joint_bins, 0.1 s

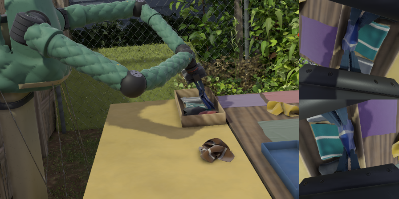R joints 61 19 -73 88 49 -76 -32, 866 87 120, 34 18 -92, 93 8 36, 9. L joints 96 38 -122 99 69 -45 -15, 859 173 120, 36 -13 -92, -93 -8 -35, 5. Torso joints 787. Base. Camera 717 -2038 679, -6 96 -27, 100 4 -8

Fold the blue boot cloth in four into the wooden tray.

129 130 128 134 126 126 131 12 132 130 125 135 123 128 134 10 116 128 128 128
